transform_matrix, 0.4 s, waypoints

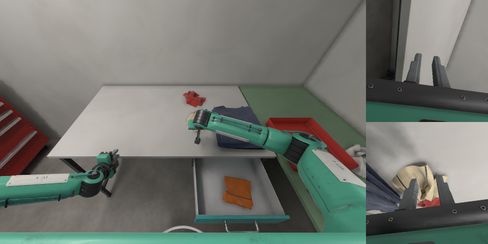R 670 -81 881, 53 1 -85, -1 100 0, 33. L 509 347 861, 88 4 -46, 46 4 89, 20. Base. Head 0 45. Camera 136 1 1469, 71 0 -71, 0 -100 0
right matrix: -0.849 -0.009 0.529 0.670 -0.006 1.000 0.007 -0.081 -0.529 0.003 -0.849 0.881; gripper: 0.033
left matrix: -0.057 0.462 0.885 0.509 0.998 0.041 0.042 0.347 -0.017 0.886 -0.464 0.861; gripper: 0.020
base: 0.000 0.000 0.000
head: 0.001 0.785

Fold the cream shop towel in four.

right matrix: -0.925 -0.017 0.379 0.705 -0.015 1.000 0.008 -0.087 -0.379 0.002 -0.926 0.852; gripper: 0.039
left matrix: -0.056 0.461 0.886 0.509 0.998 0.040 0.042 0.347 -0.016 0.886 -0.463 0.861
base: 0.000 0.000 -0.001
head: 0.001 0.786
